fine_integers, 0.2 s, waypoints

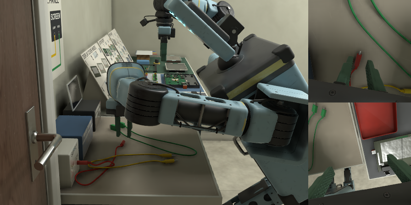R 355 -320 1069, 0 0 -100, 0 -100 0, 110. L 496 -29 842, 0 1 -100, -99 16 0, 27. Base. Camera 414 1058 1289, -2 -96 -29, -100 1 2
35490,-31992,106875,-31412,-12,-2,11000,49581,-2898,84155,-20379,23876,73,2734,0,0,0

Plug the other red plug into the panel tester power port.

35492,-31973,106881,-31409,-14,0,11000,49570,-2879,83656,-20402,23886,42,2734,-37,-4,-7
